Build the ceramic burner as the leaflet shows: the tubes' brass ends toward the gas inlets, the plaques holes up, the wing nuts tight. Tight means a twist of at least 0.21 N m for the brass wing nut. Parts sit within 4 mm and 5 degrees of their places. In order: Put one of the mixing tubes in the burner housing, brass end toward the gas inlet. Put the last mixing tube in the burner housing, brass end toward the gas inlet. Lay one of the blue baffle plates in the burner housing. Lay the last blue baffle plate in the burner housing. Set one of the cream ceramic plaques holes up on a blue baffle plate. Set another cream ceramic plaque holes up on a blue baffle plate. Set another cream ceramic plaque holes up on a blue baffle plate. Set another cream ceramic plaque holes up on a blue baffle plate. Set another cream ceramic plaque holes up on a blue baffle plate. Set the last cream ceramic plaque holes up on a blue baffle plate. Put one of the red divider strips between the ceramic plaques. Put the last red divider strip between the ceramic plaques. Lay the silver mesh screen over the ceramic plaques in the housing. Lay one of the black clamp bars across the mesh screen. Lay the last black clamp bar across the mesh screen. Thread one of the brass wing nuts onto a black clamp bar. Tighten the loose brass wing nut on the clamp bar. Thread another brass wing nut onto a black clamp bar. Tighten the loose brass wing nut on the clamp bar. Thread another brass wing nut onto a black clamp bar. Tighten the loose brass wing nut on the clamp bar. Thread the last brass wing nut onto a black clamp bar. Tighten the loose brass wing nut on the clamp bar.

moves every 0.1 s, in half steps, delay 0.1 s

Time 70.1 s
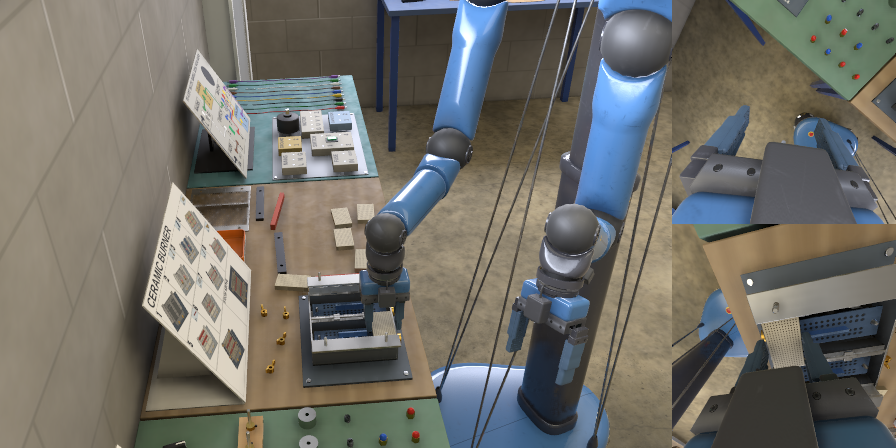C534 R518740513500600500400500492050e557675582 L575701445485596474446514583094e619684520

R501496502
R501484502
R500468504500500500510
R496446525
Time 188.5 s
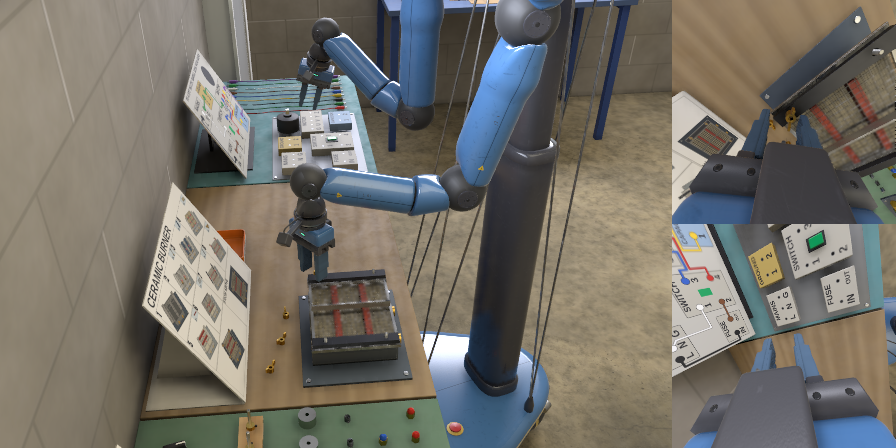C534 R473700702475595516596527493029e545684654 L480731546501600500570500429040e560682553

L469500510500488500500
L480498525501486502500
L496498534499486503500
L512498539498488501500
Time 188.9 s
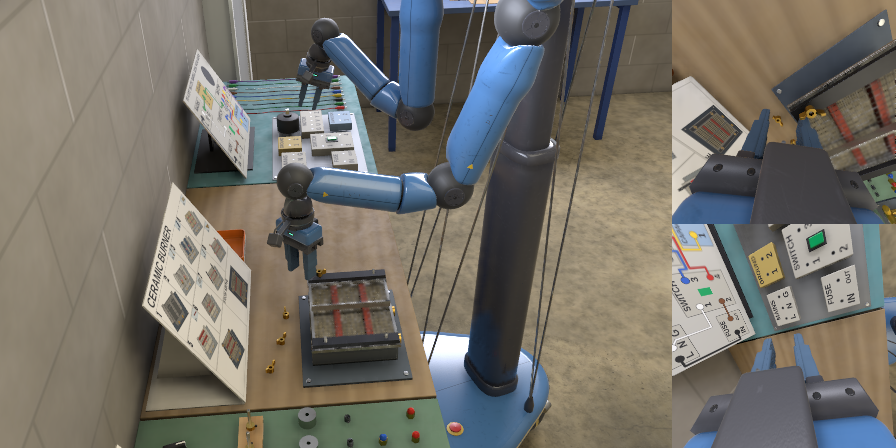C534 R473700701475595516596526493029e545684654 L474731548500600500577500436040e553680553

L526500538500488500500
L532500533502488499500
L535500513500488500500
L533500493500488500500
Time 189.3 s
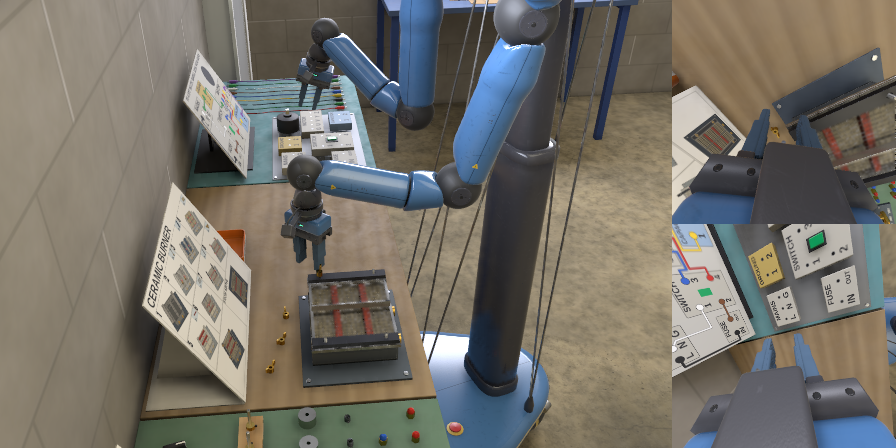C534 R473700702475595516596526493029e545684654 L479731556500600500582500443040e558681555

L523502476502488499500
L512502464502486499500
L494500453500486500500
L478500448500488500500
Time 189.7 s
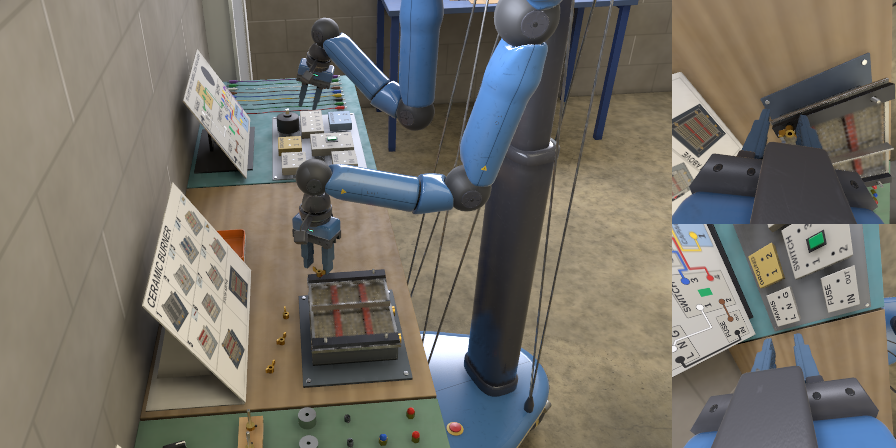C534 R473700702475595516596526493029e545684654 L483732549500600501588500453040e562682553

L468500458500488500500
L465500478500488500500
L465498499498488501500
L470498517498488501500
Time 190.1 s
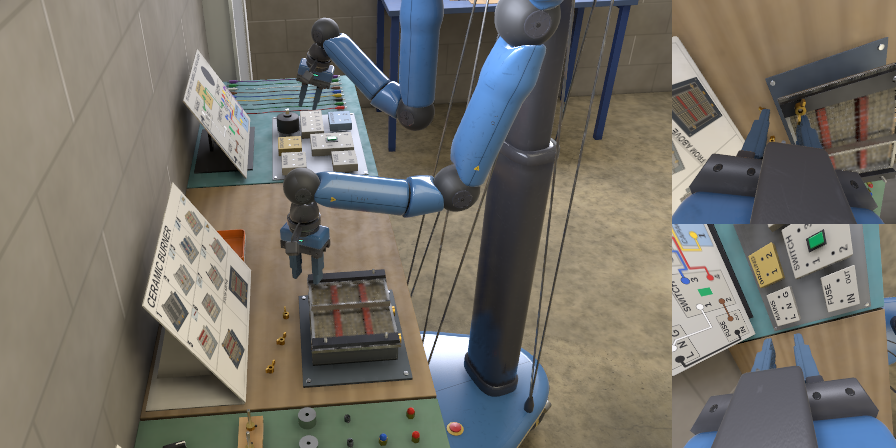C534 R473700701475595516596526493029e545684654 L477732543500600501592500460040e556681552

L485498531500488500500
L500498541500488500500
L513500543500488500500
L521500541500488500500
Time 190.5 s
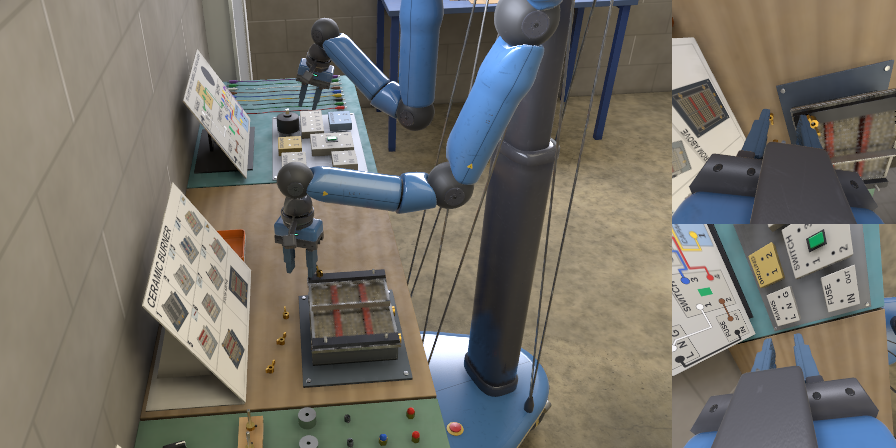C534 R473700701475595516596526493029e545684654 L474732550500600500595500469040e553680553

L527500524500486500500
L533500507502486499500
L531500485503488501500
L524502468500488500500
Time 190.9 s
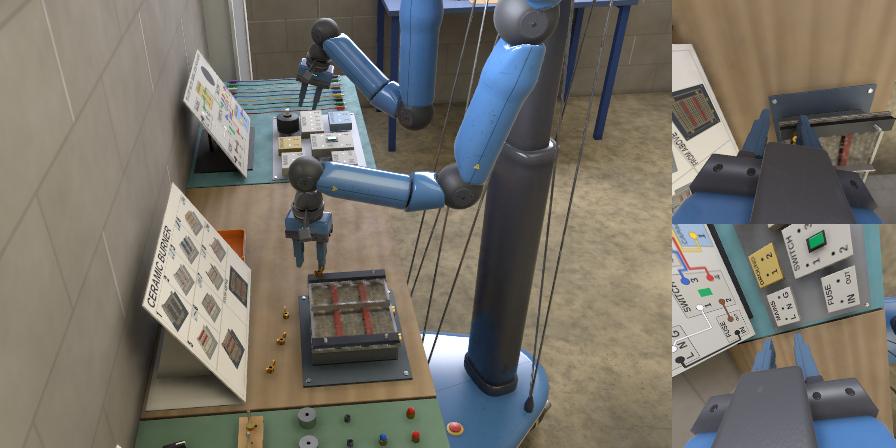C534 R473700702475595516596526493029e545684654 L480731554500600500598500478039e559681554

L510502453499488498500
L497500445500488500500
L483500450500488500500
L474500466500488500500
